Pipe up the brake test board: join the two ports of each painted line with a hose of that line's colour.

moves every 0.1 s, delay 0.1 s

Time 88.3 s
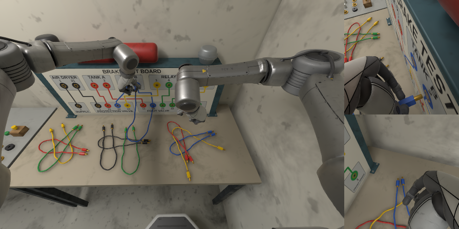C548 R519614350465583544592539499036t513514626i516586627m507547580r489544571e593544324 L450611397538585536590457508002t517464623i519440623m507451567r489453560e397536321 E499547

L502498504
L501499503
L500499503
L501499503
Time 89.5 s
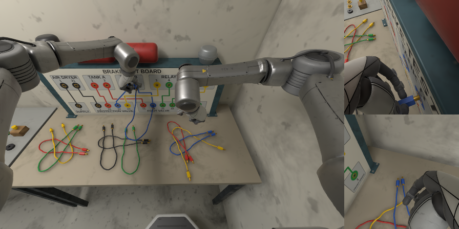C548 R519614350465583544592539499036t513514626i516586627m507547580r489544571e593544324 L451611401539585534590456505002t517463623i521440623m507451567r489453560e399537322 E499547

Li503520487
Li504519488
hold
hold
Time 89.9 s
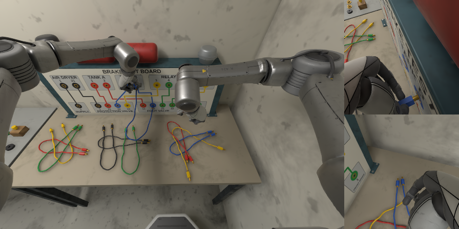C548 R519614350465583544592539499036t513514626i516586627m507547580r489544571e593544324 L451611401539585534590456505002t517464623i519440623m507451567r489453560e399537322 E499547

hold
hold
hold
hold
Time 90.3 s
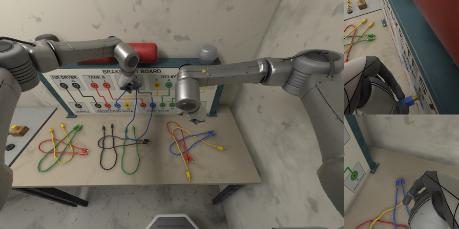C548 R519614350465583544592539499036t513514626i516586627m507547580r489544571e593544324 L451611401539585534590456505002t517464623i519440623m507451567r489453560e399537322 E499547

hold
hold
L499499500506497501500
L499498501511495501500t505470485i506527480m500501501r500501501
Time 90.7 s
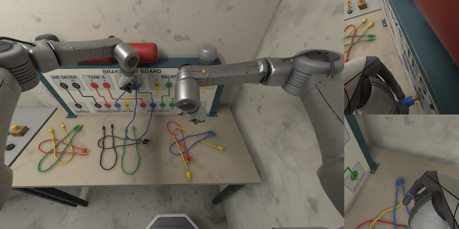C548 R519614350465583544592539499036t513514626i516586627m507547580r489544571e593544324 L450611401539585535590457505002t517464623i519440623m507451567r489453560e399537322 E499547

L499498505509496501500t506466482i508530476
L498498510t506465481i508531475
L498498513t506465481
L498497515501499500500t505465480i508531476
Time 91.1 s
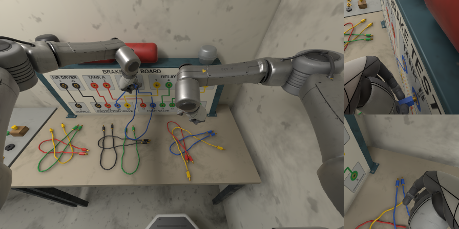C548 R519613351465583544592539499036t513514626i516586627m507547580r489544571e593544325 L450611403537582544590457504001t517463623i519440623m507452568r489454560e399537322 E499547

L498498514t505465481
Lt505465480
Lt505465481
Lt505465480
